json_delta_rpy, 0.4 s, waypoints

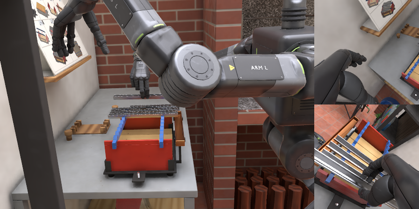R 461 -285 1018, 0 -6 -100, 0 100 -6, 16, tips 15 28 124, 24 59 125, 5 59 125, -11 43 56, -22 42 51. L 561 156 1268, -11 -16 -98, -90 43 3, 96, tips 15 12 123, 21 -106 124, 4 -106 125, -13 -107 122, -28 -104 102. Base. Camera 351 899 1364, 5 -95 -31, -100 -4 -5

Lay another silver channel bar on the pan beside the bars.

{"right": {"position": {"x": 4.8, "y": 113.2, "z": -2.6}, "rotation": {"roll": 0.3, "pitch": 0.0, "yaw": 0.0}, "grip": 0.01, "thumb": {"thumb_x": 3.4, "thumb_y": 29.4, "thumb_z": -11.0}, "index": {"index_x": -2.5, "index_y": -14.2, "index_z": -5.7}, "middle": {"middle_x": 0.0, "middle_y": -14.0, "middle_z": -6.4}, "ring": {"ring_x": -0.2, "ring_y": 0.3, "ring_z": -0.3}, "little": {"little_x": 0.7, "little_y": -0.9, "little_z": 0.8}}, "left": {"position": {"x": 0.1, "y": 0.8, "z": -0.2}}}
